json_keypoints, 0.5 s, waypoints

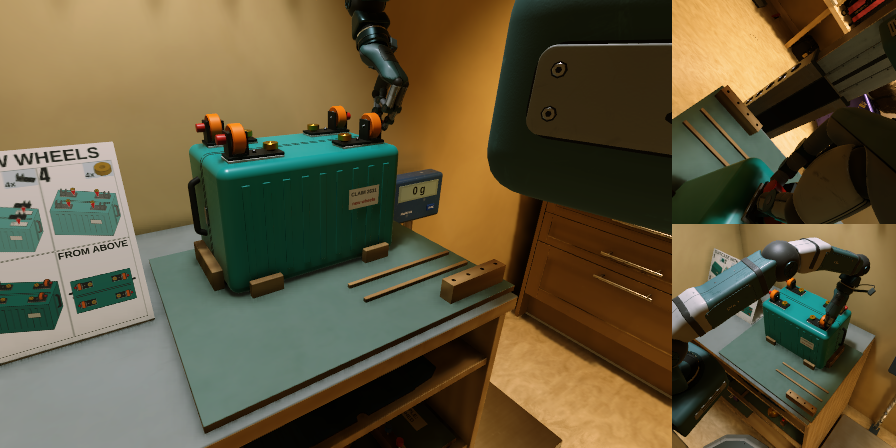R 578 -227 282, 11 15 -98, -98 16 -9, 1, tips 18 36 124, 17 59 125, 7 45 63. Base. Camera 57 334 399, 69 -60 -41, -65 -76 1
{"arm": {"points": [564.2, -245.3, 400.2, 588.0, -228.9, 283.2, 567.1, -225.5, 281.4], "thumb": [17.8, 36.0, 123.8], "index": [16.7, 59.3, 125.2], "middle": [6.5, 45.2, 62.8]}, "base": [0.0, 0.0, 0.000]}

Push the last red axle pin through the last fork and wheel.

{"arm": {"points": [565.3, -237.7, 399.4, 588.4, -222.1, 282.2, 568.8, -219.0, 280.5], "thumb": [20.2, 70.6, 105.2], "index": [22.6, 24.3, 106.0], "middle": [6.5, 44.5, 62.7]}, "base": [0.0, 0.0, -0.001]}
